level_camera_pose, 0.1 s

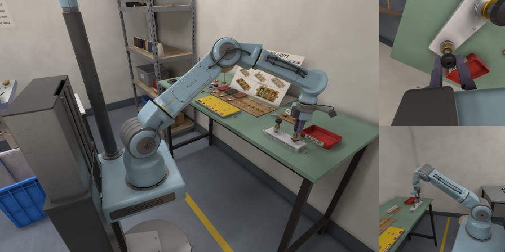R 428 447 692, 0 100 0, 10 0 100, 24. Base. Camera 1386, -2 52 86, 100 3 0
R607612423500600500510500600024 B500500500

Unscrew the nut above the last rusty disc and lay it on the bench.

R609612423500600499464501593019
